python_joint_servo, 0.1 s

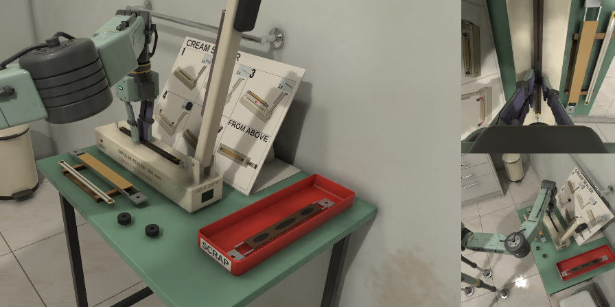R joints 65 104 -89 92 104 -90 140, 743 -169 85, 0 0 -100, -92 39 0, 13. Torso joints 531. Base. Camera 11 -690 477, 83 33 -44, 39 -92 5
arm.servo_j([1.133, 1.822, -1.555, 1.599, 1.820, -1.579, 2.442])
arm.gripper.move(0.013)
torso.move(0.531)
base.move(0.000, 0.000, 0.000)

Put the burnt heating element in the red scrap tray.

arm.servo_j([1.133, 1.827, -1.547, 1.595, 1.825, -1.586, 2.440])
arm.gripper.move(0.000)
